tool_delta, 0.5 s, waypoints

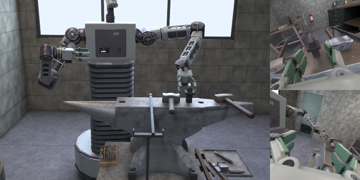R -261 290 1636, 97 7 22, 22 2 -97, 112. L 290 449 1517, -2 33 -94, -100 1 2, 66. Camera 1310, 0 29 96, 100 -1 0

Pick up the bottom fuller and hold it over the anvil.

R500500500500500500500 L497498542500501500500
